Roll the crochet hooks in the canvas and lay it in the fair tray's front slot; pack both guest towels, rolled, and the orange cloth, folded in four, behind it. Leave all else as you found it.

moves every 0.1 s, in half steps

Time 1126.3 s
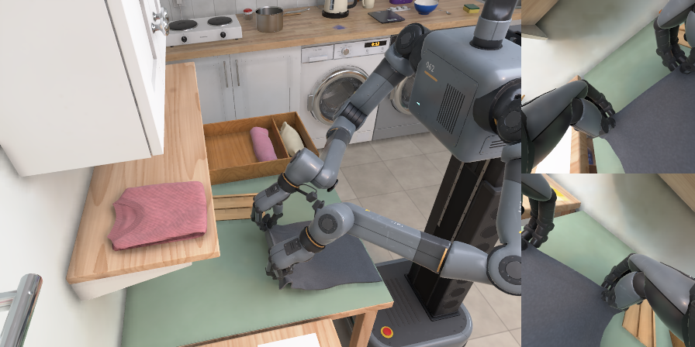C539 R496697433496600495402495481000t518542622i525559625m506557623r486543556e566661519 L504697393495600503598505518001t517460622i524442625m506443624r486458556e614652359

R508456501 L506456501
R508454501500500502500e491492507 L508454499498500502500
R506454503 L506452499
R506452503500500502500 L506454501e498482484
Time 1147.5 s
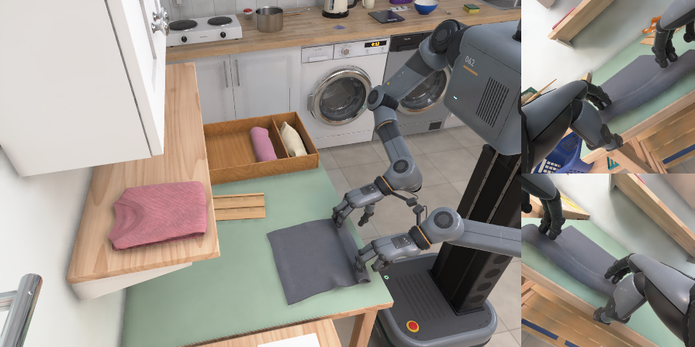C539 R559711445471595491406470482063t516507624i527586625m506587625r487540567e600662544 L566711405469595498594530518063t517493624i527413625m506413625r487460566e681654369

R500514500 L502516500
R500512500 L500514500
R502512500 L500512500
R502510500 L500508500
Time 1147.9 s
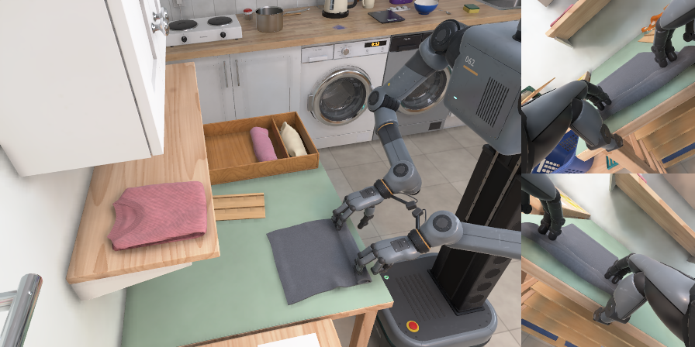C539 R559714445470595491407469482063t516507624i527586625m506587625r487540567e600662543 L566714405469595498594530518063t517493624i527413625m506413625r487460566e682655370

R500506500 L500506500
R500504500 L500504500
R500504500 L500504500
hold
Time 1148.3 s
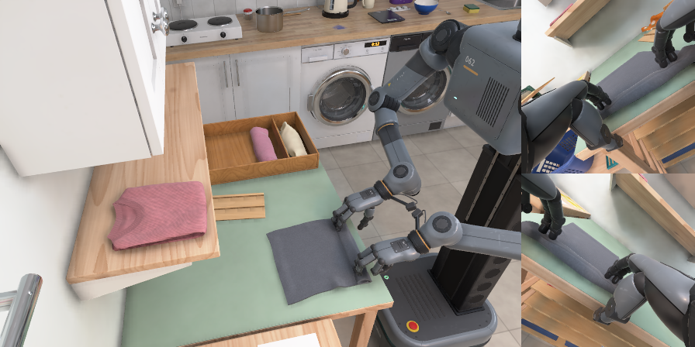C539 R559715445470595491407469482064t516507624i527586625m506587625r487540567e601663543 L566715405469595498593531518064t517493624i527413625m506413625r487460566e682656370

hold
Ri500501500
Ri500501499
L500502500500500500500
hold
Rt500501500i500499500 Li500502501
L500502500500500500500
R502500500500500502500i500497501m500499500 L502502500500500502500t500498500i500502500m500501500
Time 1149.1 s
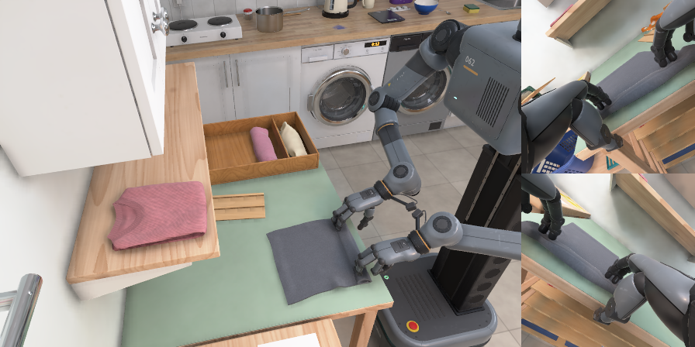C539 R559715445470595491407469482063t516507624i527587624m506587625r487540567e601663543 L567715405468595498593531518063t517493624i527413625m506413625r487460566e682656371

R502502502498500504500t501506500i500495501m500496500r500500499 L502502500498500504500t501492500i500504500m500504500r500500499
R504502502498500504500t500499500i500499500m500499500r500501500 L504502502498500504500t500497500i500502500m500503500r500500501
R504502502498500504500t500505500i500496500m500497500r500500499 L506504501498500504500t500497500i500501500r500499500
R506502501499500506500t500501500i500499500r500500501 L506504501499500506500t500493499i500504499m500505499r500499498
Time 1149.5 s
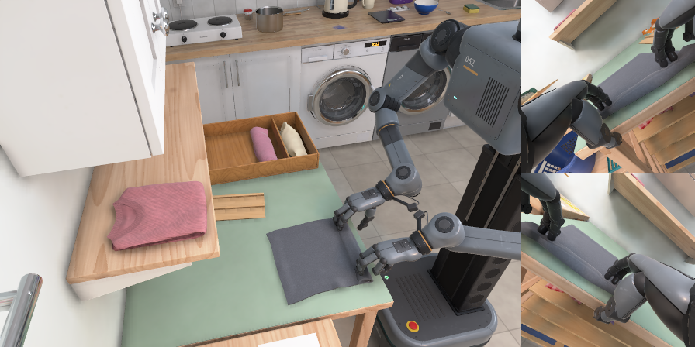C539 R560715445466594490408465482057t517510624i527584625m506585625r487540566e601663544 L567715406465594496592535517057t517488624i527415625m506414625r487460566e684657373

R506502501499502506500t500503500i500498500r500500501e498500498 L506502499499500508500t500499500i500504500m500504500r500500501
R508502501499502506500t501507500i500496500m500495500r500500498 L508502499499500508500t500499500i500505500m500505500r500501501
R506502501499500508500t500503500r500500499 L508504501499500508500t500498500i500502500m500501500
R506502501499500508500t500504500i500495500m500495500r500500501 L506504501499500508500t500492500i500504500m500503500r500500498
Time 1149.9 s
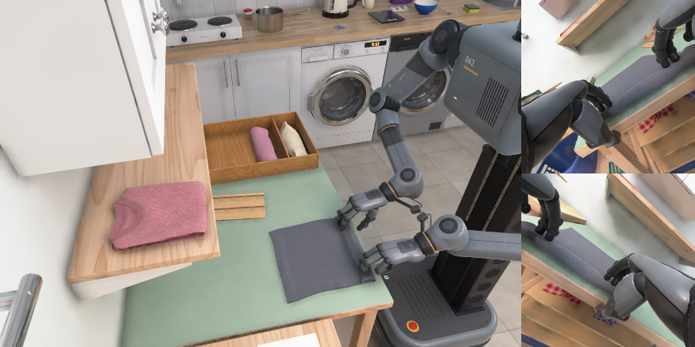C539 R561715446461591489410459483049t517515624i527581625m506581625r487540566e602663543 L569715406459591496590541517050t517484623i527419625m506418624r487460567e688657376

R508502501499500508500t500500499i500499500m500499500r500500501 L506502499499500508500t500498500i500504500m500505500r500499500
R508502501499500508500t500506499i500497500m500497499r500500499 L508502501499500508500t500498500i500505500
R506502501499500508500t500503500i500495500m500495500r500501500 L508504501499500508500i500505500m500505500r500500501
R506502501497500510500t500503500r500500501 L506502499497500510500t500498500i500505500m500505500
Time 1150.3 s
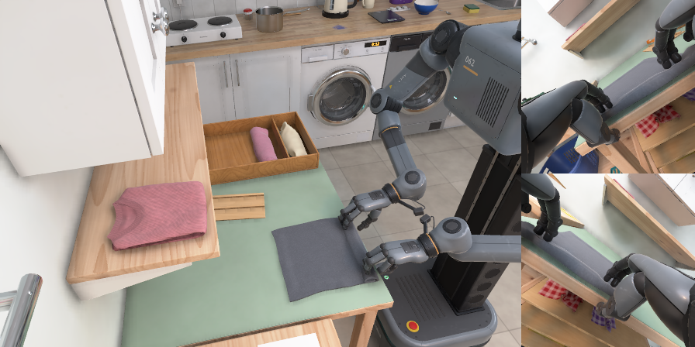C539 R562715446455588488413453484042t517519623i526577625m506577625r487541566e603664543 L570716406453588495587547516042t517481623i526423625m506422625r487459567e691658379

R508504501497500512500t500502500i500495500m500495500r500500501 L506502499497500514500t500501500i500501500m500502500
R508504503498500516500t500501500i500499500m500499500 L508504501498500516500t500495499i500503499m500503499r500500499
R508504503496500519500t500506499i500496499m500497499r500500499 L510506501496500519500t500499500i500503500m500503500r500501500
R508502501496500519500t499500500i500497500m500497500r500499500 L508506501496500519500t500497500i500505500m500505500r500500501
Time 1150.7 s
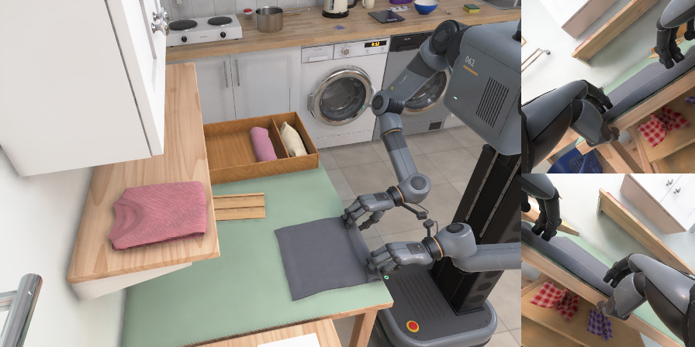C539 R564716446444582486420442485035t517522623i526574624m506574624r487540566e604665543 L571716406442581492580559515037t517479623i526426625m506425625r487460567e694658381

R508502499496500519500t500499500i500499500m500499500r500499500 L506504501498500518500i500504500r500500501
R506504501496500519500t500504500i500497500m500497500r500500499 L506502501498500518500t500497500i500505500m500505500
R506504501496500519500t500500501r500501500 L508504503496502519500t499500500i500501500m500501500r500500499
R508504501496500519500t500503501i500495500m500495500 L508504503496502519500t500495499i500504499m500503499r500500498
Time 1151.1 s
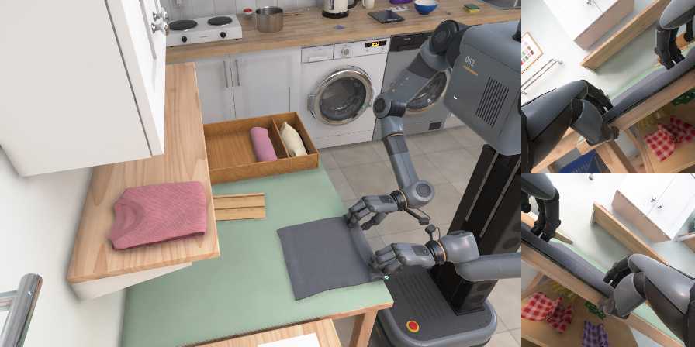C539 R565716446433572483429431487032t517523624i526572625m506571624r487540566e605666541 L573716407431572490571570513032t517477623i526429625m506428625r487460567e691657377

R508504501496500519500t500503500i500495500m500495500 L508504501496500519500t500497501i500504500m500505500r500500499
R506504501498500518500t500505500i500495500m500495500 L506504501498500518500t500497501i500505500
R506504501498500516500t500505499i500498499m500498499 L504504502498500516500t500501500i500501500m500501500r500500501
R506504501497500512500t500501500i500497500m500498500 L504504502497500512500t500494498i500504499m500504498r500500499
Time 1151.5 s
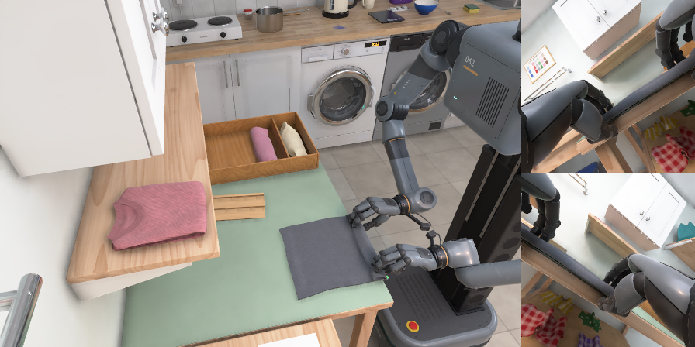C539 R566716446424562482439422489023t517528623i525568624m506567624r487541567e607667538 L574717407422562489561579511026t517474624i525432625m506431625r487460566e688657376

R504502502499500510500t500502499m500498499 L504502502497500510500t500498500i500503500m500504500r500500501
R504502500499500508500t501508498i500494499m500495499r500500498e495500490 L504502500499500508500t500496499i500503499m500503499r500499500
R502502500499500506500t500499500i500498500m500499500r500499500 L502502500499500506500t501491498i500506498m500505498r500500498
Rt500505499i500496499m500497499r500500499 Lt500501501i500502500m500502500r500500501
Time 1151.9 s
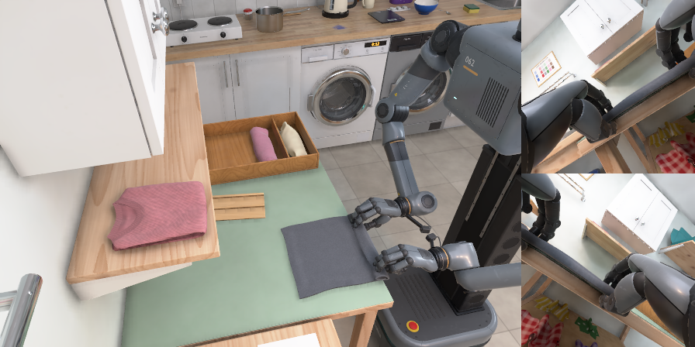C539 R567716447420557481443418490018t517531623i525566625m506565624r487540566e606668536 L574717407418557488556582510015t517467622i525435624m506434624r487459565e687658376

Rt500509498i499493498m500495498r500500497 Lt500499500i500502500m500502500r500501500
R500502502500500500500t501511497m500494498 Lt501493498i500505499m500506498r500500498
Rr500500497 L500502500t501488496i499508498m500508497
Rt500501500i500496499m500497500r500500497 Lt500493498i500506499m500506498r500500497
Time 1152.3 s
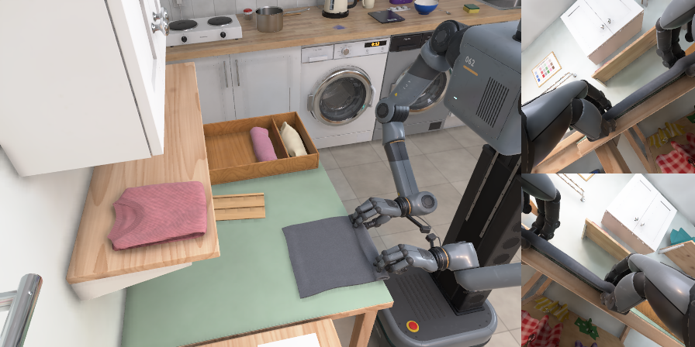C539 R567716447420557481444418490009t517538621i525564624m506563623r487540562e606668536 L574716407418556488556583510010t518463621i525437624m506436624r487460564e687658376

Rt500498501i500497500m500499500 Lt500498500i500503499m500504499r500500497
R500502500500500500500t500500501i500496500m500498500r500500497 L502502500500500500500i500504499
R500502500500500502500t501505499i499494499m500496499 L502502500500500502500t501495499i500505499m500506499r500500497
R500502500500500504500t501507498i499493498m500495499r500501498 L502502500500500504500t501494498m500506498r500500497
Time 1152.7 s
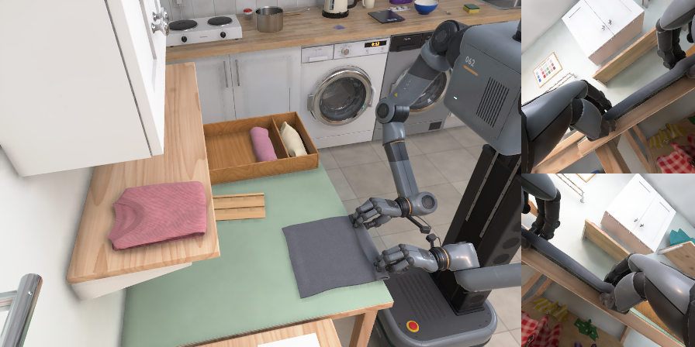C539 R567716447419556481445417490009t517537622i525563625m506562624r487541559e607668535 L574716407417555488554583510010t517464622i525437624m506436624r487460560e687658376

R502500500499500506500t501508498i499493498m500494499r500501498 L502500502498500504500t501493498i500506499m500506498
R502500502499500506500m500494498 L504500502498498504500m500506498r500499498
R502500502501500506500i499492498r500501499 L502500500500498504500
R502500500500500504500t501507498r500501499 L502500500500500504500i500506498m500506498r500499499
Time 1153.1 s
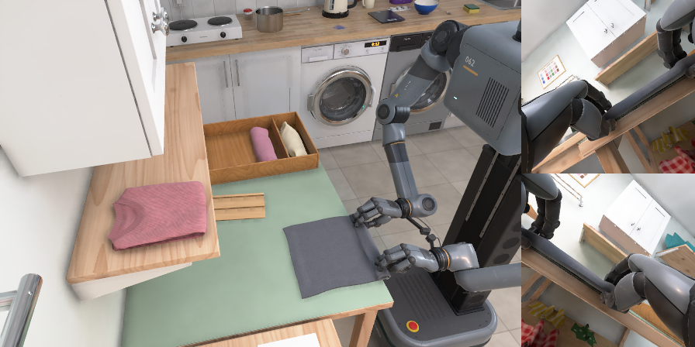C539 R567716447417552481449415490006t518538622i525562625m506561624r487542557e607668534 L575716407416552487551585510008t517463622i525438624m506438624r487459558e686659377

R500500500498500504500m500495498r500501499 Lr500499499
R500500500 L500498498498500502500t501493498r500499499
R500498500500500502500i499492498m500495498 L500498498498500504500r500499499
R500498500500500504500
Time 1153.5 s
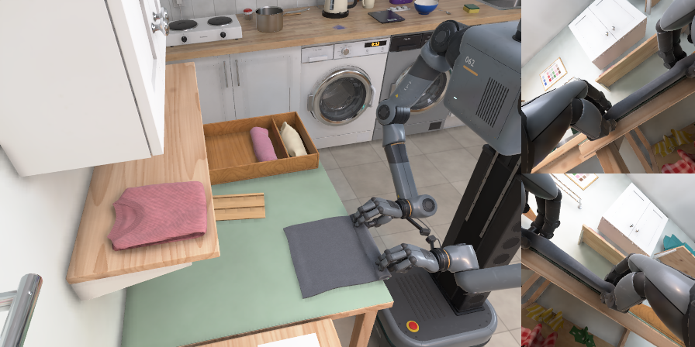C539 R567715447416550480451413491006t518539622i525562625m506560624r486543556e607668534 L575716407414550487549587509007t517463622i525439624m506439624r486458557e686659377

R500498500 L498498500500500502500
R500498500498500502500 L500498500500500502500
Rm500495499 L500498500
hold
Ri499492497m500495498
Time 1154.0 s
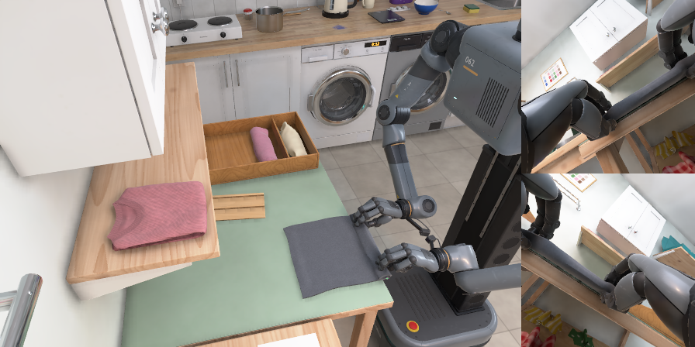C539 R567715447415548480452413491005t518539622i525561625m506559624r486543556e607668533 L575715407414549487548587509007t517463622i525439624m506439623r486457556e686659377

Rt501508498m500495498
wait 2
Ri499492498
hold
Rm500494498
Rt501509497i499491497
hold
R500498500502500498500 L500498500500500498500
R500494500501500494500 L500496498500500496500
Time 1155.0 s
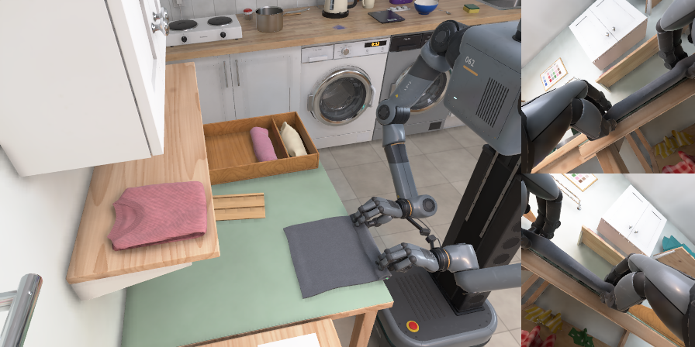C539 R567715447415550480451413491005t517538622i525561625m506559624r486543556e607668534 L575715407414550487549587509007t517463622i525439624m506440623r486457556e686659377

R500492500501500492500 L500494498501500492500
R500490500503500490500 L500490500503500490500
R500488500503500486500 L500488500503498486500
R500488500504500483500 L500488498502498484500m500504499
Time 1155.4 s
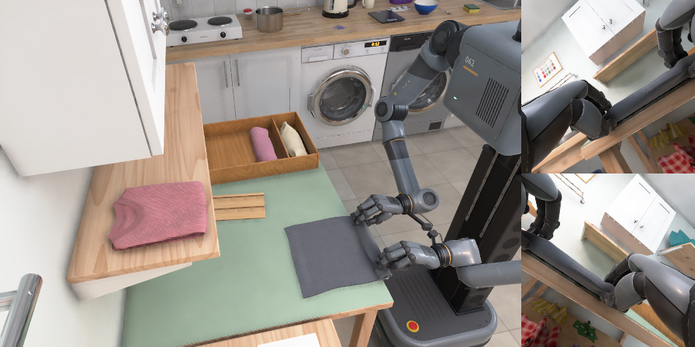C539 R567713447421558481443419489005t517538622i525561625m506558624r486543556e606667537 L575713407419558487557582511007t517463622i525440624m506440623r486457556e689657376

R500486500504500481500 L498486498504500481500
R498484500504500477500 L498484498504500477500i500505499
R496484500505500471500 L496484498505500471500t500492498
R494486501507500467500e492490521 L496486498507500467500m500504499
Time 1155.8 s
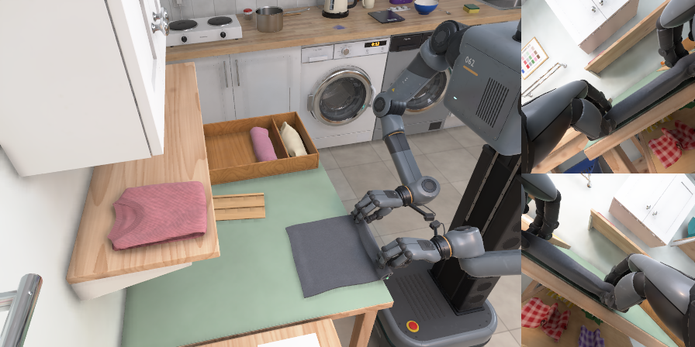C539 R567710447434573484428432486004t518538623i525560625m506558624r486543556e605666542 L574710407432573490572568514007t517464622i525441624m506441623r486457556e694654376

R494488501507500467500e492490517 L494486499507500467500t501491497i500505499
R492488499507500467500e493492513 L492486497507500467500
R492490499506500465500e495494511 L492488497507500467500t501490497m500504499
R490490499506500465500e495494507 L490490497507500467500i500505499e485506493
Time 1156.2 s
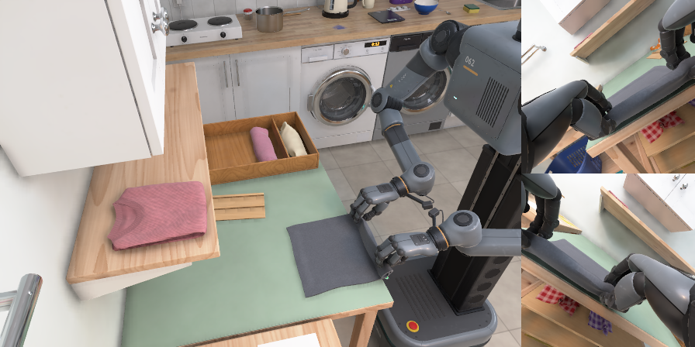C539 R566708446455589488413454483005t517537623i525560624m506558624r486543556e604664545 L573708407452588495586548517006t517464623i525441624m506442624r486457556e698656382

R490490499506500465500e492494503 L490492497506500465500
R488492497506500465500 L490496499506500463500t501489497m500504499
R486492497508502465500 L490498499506500461500i500505498m500504498
R486492497508500465500 L488496499506500461500t501488496i500506498
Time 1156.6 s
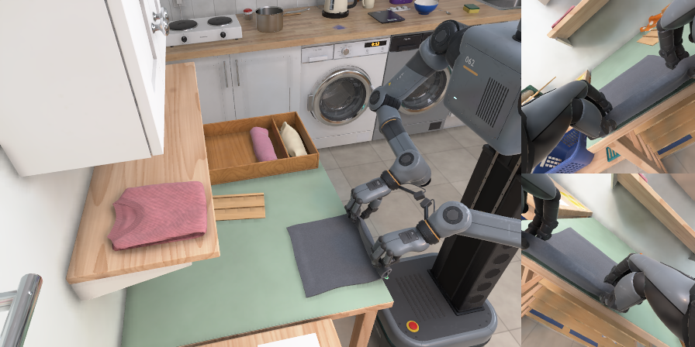C539 R564707446480598493404479481004t517537623i525559624m506557624r486543556e602663545 L572707406478597499596522518006t517465623i524442624m506443623r486457556e687654372

R488494499506500465500 L488494499506500463500m500504498
R486496499506500465500e480492486 L486496497506500463500m500504499
R486496497506500463500e476492482 L486498497508500463500
R483498496506500463500e478492478 L484498498508500463500
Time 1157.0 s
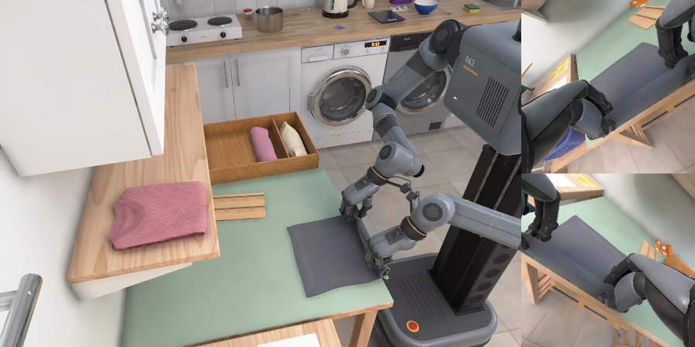C539 R562706446508600498402507481004t517537623i525559624m506557624r486543556e598662542 L569706406505600504598494519005t517465623i524443624m506443623r486457556e672653364

R484500498508500465500 L483500496506500463500
R484500498508500465500m500496498 L482500498506500463500
R484502498506502463500 L482500498508500463500
R482500498506502463500 L482500498508500463500
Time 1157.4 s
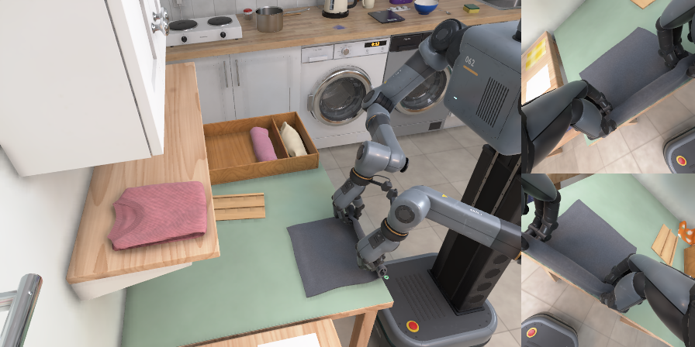C539 R560706445534594503408534482004t517536623i525558624m506556623r486543556e594660536 L566706405533594509592466518005t517465623i524443624m506443623r486457556e657654363

R484500498506500465500 L481502496508500465500
R483502496506500465500 L482502498506500465500
R484504498507500467500 L484502498507500467500
R484504498507500469500 L484504498507500469500
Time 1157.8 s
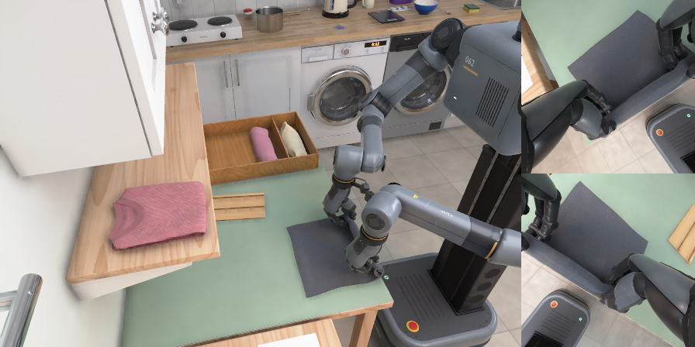C539 R557707445557582508420558484004t517536623i525558624m506556623r486543556e589658529 L563707405556582514580443515005t517465623i524443624m506443623r486457556e642654366

R484506498505500469500 L484508498505500471500
R486508497505500471500 L484508498505500471500
R488510497505500475500 L486508497505502475500
R490508497504500479500 L488508497504500477500
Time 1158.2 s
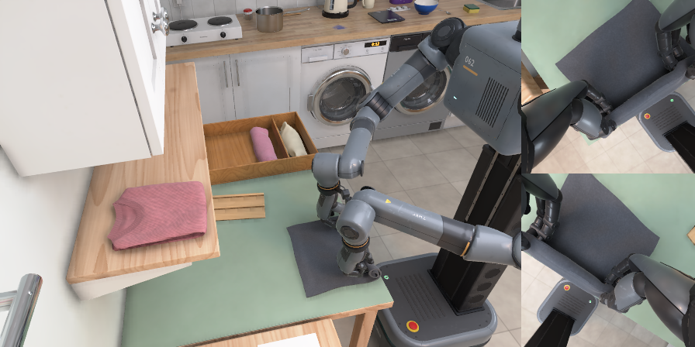C539 R554708444573567511434574487004t517536623i525558624m506556623r486543556e585655520 L561708404571568517567427512005t516465623i524443624m506443623r486457556e630653370

R492508499502500482500e482480478 L492508497502500482500
R492506499503500486500e480478482 L494508499503500486500
R494504499503500490500e482480486 L494506501503500490500
R498504500501500494500t501512496 L496504500501500494500
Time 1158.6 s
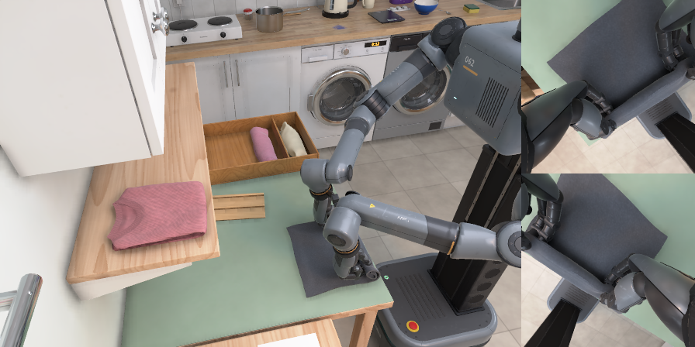C539 R553709444580559512442581488004t517536623i525558624m506556623r486543556e582650516 L559709404578560518559420511005t516465623i524443624m506444623r486457556e624652374

R498502500
hold
R500498500500500500500
hold
R500500500
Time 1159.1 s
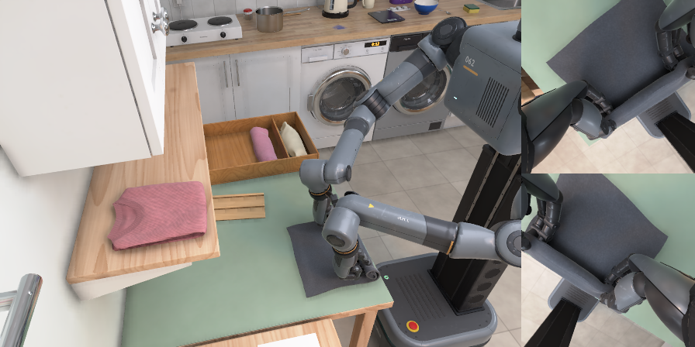C539 R553709444580559512442581488004t517536623i525558624m506556623r486543556e581650515 L559709404578560518559420511005t516465623i524443624m506444623r486457556e623652374

hold
R500500500500500502500 L500498500
R500498500 L500498500498500502500
R500496502498500504500t501511496 L500496500498500504500
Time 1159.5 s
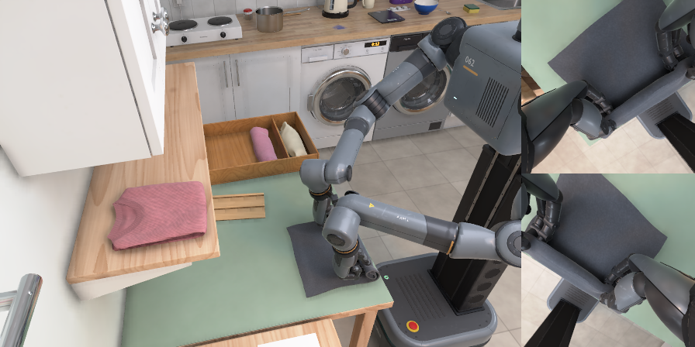C539 R553709444579560512441580488004t517536623i525558624m506556623r486543556e581650515 L559709404578561518559420512005t516465623i524443624m506443623r486457556e623652374

R500496500498500504500t500508497i500496499m500498499r500499503 L500496500500500504500t501491498i500503500m500502500r500501503
R500498500499500506500t500500499i500501500m500503501r500498506 L500496498499500506500t501499500i500498501m500497501r500502506
R498496500499502506500t500496500i500504500m500505501r500499507 L498498498499500506500t501503500i500496501m500495501r500501507
R496496500499502508500t500495501i500505501m500506502r500499506 L496496498499500506500i500496500r500501506
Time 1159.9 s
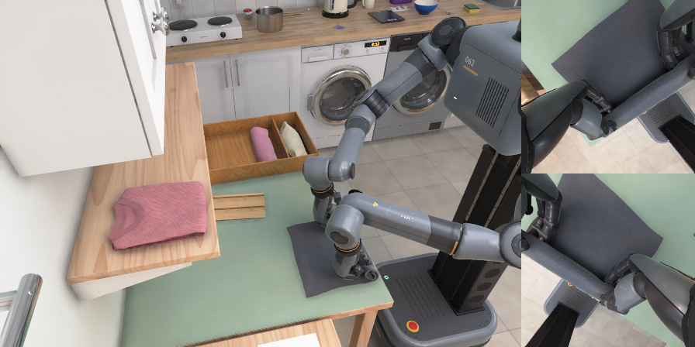C539 R552708444576564511437577488011t517533623i525561624m506560624r487541563e582651517 L559709404575564517563423512011t517467624i525439625m506439625r487459563e625652373

R496496500499500508500t499494501i501506501m500507501r500499505 L496496500499500508500t500505500i501494500m500494500r500501505
R496498500499500508500m500504500 L496498500499500510500i500497500m500497500
R494500499497500512500t500497500i500502500 L494500499497500512500t500504500i500497500m500497500
R492500497497500514500m500501500 L492500497495498515500t500503500i500498500m500498500
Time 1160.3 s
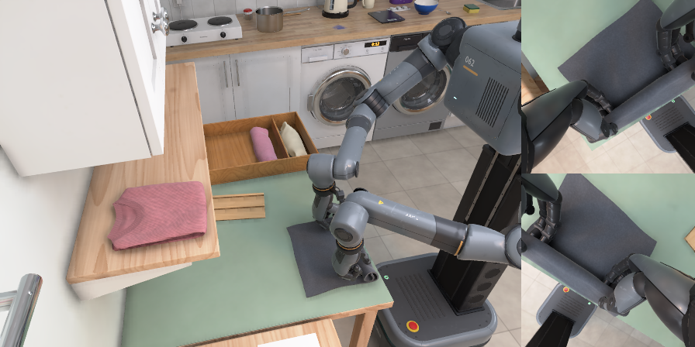C539 R551708443571570510431571487020t517528624i525566625m506565624r487540567e582651520 L557708403569570516569429513020t517472624i525435625m506435625r487460567e627652372

R488498497498500516500t500498500i500501500m500502500 L490498497498500516500i500498500m500498500
R488498499498500516500t500498500i500502500m500503500 L488498497498500516500t500502500i500497500m500497500
R490500499498500516500 L490500499496500517500t500502500i500498500m500498500
R494498499496500519500t500498500i500502500m500502500e500500518 L494498501496500517500t500503500i500498500m500498500
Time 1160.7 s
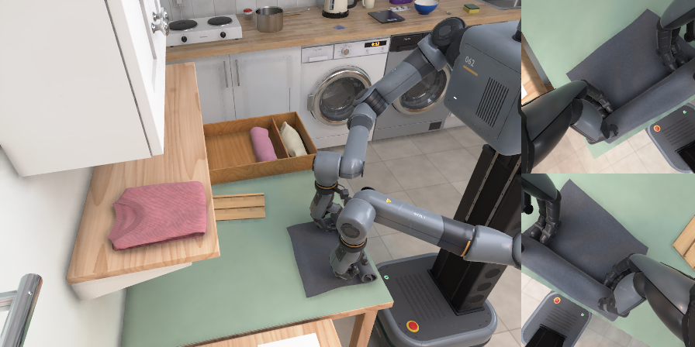C539 R548708443561579508423562486025t517526624i525567625m506568624r487540567e583652522 L554708403560579514577439515025t517474623i525432625m506432625r487460567e630653370

R498494500494500523500t500498500i500502500 L498494500496500523500
R504488502495500527500t500498500i500502500m500502500 L504488500495500529500t500503500i500498500m500497500
R508482503495500531500t500498500i500502500m500502500 L508480501495500531500i500498500m500498500e548498475
R510474501493500533500t500498500i500502500m500502500 L510476501493500531500t500502500i500497500m500497500
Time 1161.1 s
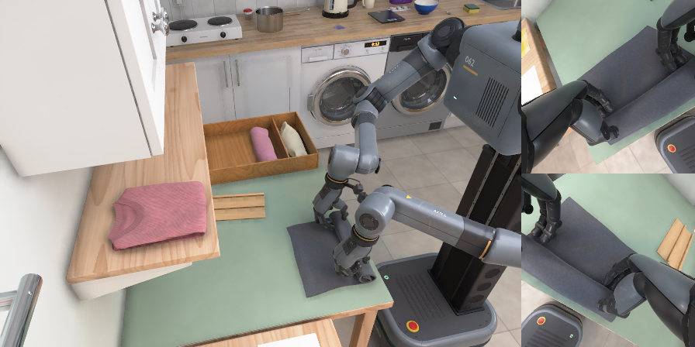C539 R548706443543590505411543483029t517524624i526570625m506570625r487540567e584653529 L555706403542590511589457517030t517477623i526430625m506430625r487460567e639653366

R512476501493500531500t500497500i500502500m500502500 L512476501493498531500t500502500
R510480503495500531500i500502500m500502500 L512478503495498533500t500503500i500497500m500497500
R512488503495500533500t500497500i500503500m500503500 L512486503495500533500
R514492503493500533500m500502500 L514494503493500533500t500503500i500498500m500498500
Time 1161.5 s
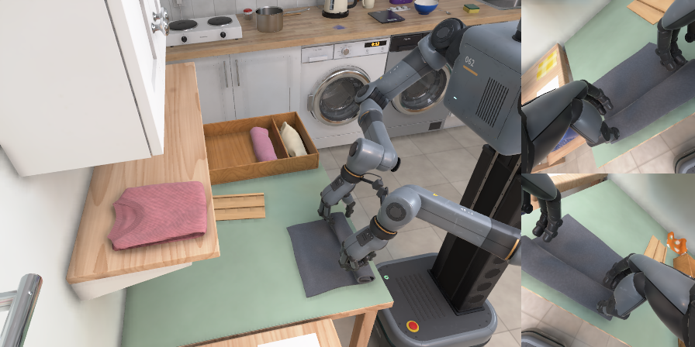C539 R550702443519598500404519482035t517521624i526573625m506573625r487540567e587655535 L556702403518598507596481519036t517479623i526427625m506426625r487460567e651653363

R517498504493500533500t500497500i500503500m500503500 L516500502493500533500i500498500m500498500
R517500504494500535500e517506524 L518500502493500533500t500503500i500497500m500498500
R519502504494500535500t500496500i500503500m500503500e516506522 L521502504494500535500t500503500m500497500
R521504504494500535500t500498500e518510520 L523504506492500535500i500498500
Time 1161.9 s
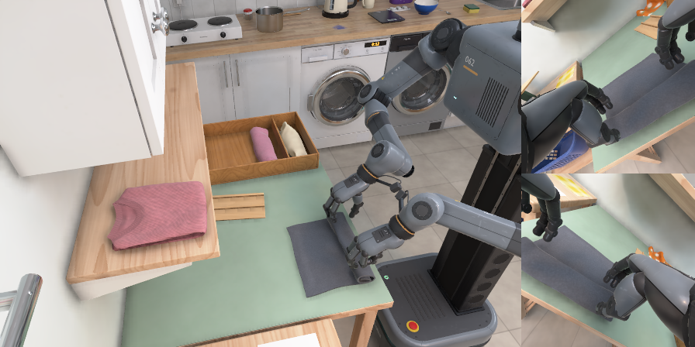C539 R553702444493600495402492482042t516518624i526576625m506576625r487540567e591657541 L560702404492600502598508519042t516483623i526424625m506424625r487460567e666654364

R523506504494500535500t500497500i500503500m500503500e520512516 L524506503492498535500t500503500i500498500m500497500
R523506504493500533500m500502500e520510514 L524506503494498535500i500497500
R523508504493500531500t500497500i500503500m500503500 L524508503495500531500t500503500m500498500
R519508504495500527500 L523510504495500527500i500497500m500498500
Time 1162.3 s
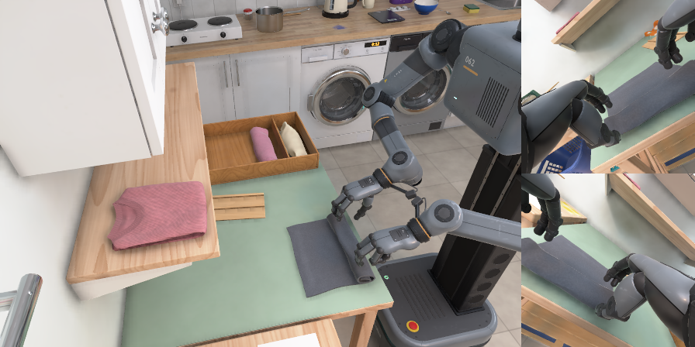C539 R557703445469595490407468483047t516515624i526579625m506579625r487540567e596659544 L564703405468595497593532518048t516485623i526421625m506421625r487460567e681656370

R516508502496500523500t500497500m500502500 L516508502494500523500
R514506503498498518500i500501500 L514508503496500519500t500502500
R510506501497498512500 L512508501497500514500m500499500
R506504501497500508500 L508506501499500510500
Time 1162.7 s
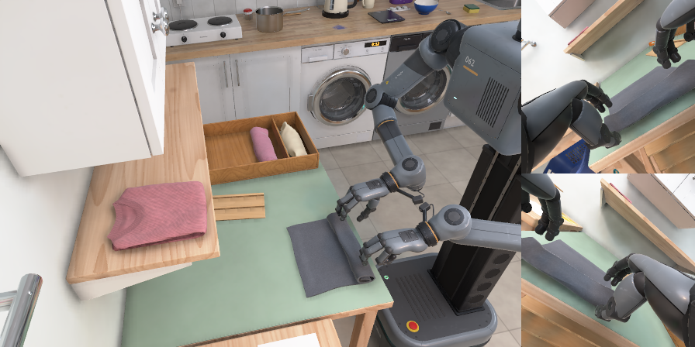C539 R559704445458590488412456483051t516513624i527580625m506581625r487540567e598661545 L567704405456590495588544517051t516487623i527419625m506419625r487460567e691657378

hold
L500502500
R500500500
L500500498
